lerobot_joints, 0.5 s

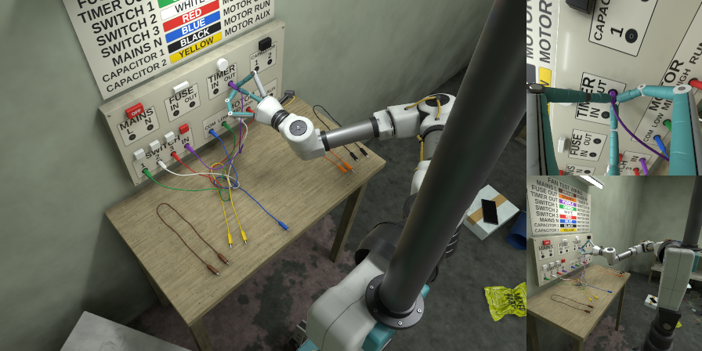R joints 79 66 -99 117 -26 -55 -58, 740 -262 250, 100 1 -4, -4 23 -97, 11, tips 0 -12 166, 10 6 167, -10 6 166. Torso joints 286. Base. Camera -17 295 1036, 44 -41 -80, -66 -75 1
{"j1.pos": 79.2, "j2.pos": 65.6, "j3.pos": -98.7, "j4.pos": 117.2, "j5.pos": -26.5, "j6.pos": -55.1, "j7.pos": -57.6, "grip.pos": 6, "thumb_x.pos": 0.0, "thumb_y.pos": -11.9, "thumb_z.pos": 166.4, "index_x.pos": 10.0, "index_y.pos": 5.5, "index_z.pos": 166.5, "middle_x.pos": -10.3, "middle_y.pos": 5.9, "middle_z.pos": 166.4, "t1.pos": 286.4, "forward.pos": 0.0, "left.pos": 0.0, "turn_left.pos": 0.0}

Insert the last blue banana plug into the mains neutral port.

{"j1.pos": 81.2, "j2.pos": 70.3, "j3.pos": -98.4, "j4.pos": 125.4, "j5.pos": -18.6, "j6.pos": -54.8, "j7.pos": -61.7, "grip.pos": 19, "thumb_x.pos": 0.0, "thumb_y.pos": -22.4, "thumb_z.pos": 167.0, "index_x.pos": 19.4, "index_y.pos": 11.2, "index_z.pos": 167.9, "middle_x.pos": -19.9, "middle_y.pos": 11.2, "middle_z.pos": 167.7, "t1.pos": 286.5, "forward.pos": 0.4, "left.pos": 0.0, "turn_left.pos": 0.0}
